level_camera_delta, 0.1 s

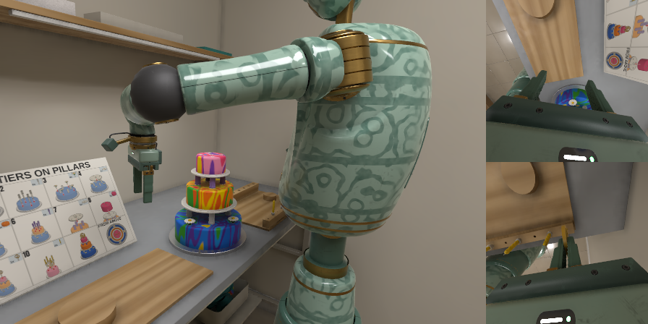R 301 376 1378, 0 100 -1, 51 0 86, 5. L -248 261 745, -2 100 -1, -56 0 83, 76. Base. Camera 1292, 1 21 98, 100 -6 0

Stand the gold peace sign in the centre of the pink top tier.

R499500501500500501495 L500500500 B500500500
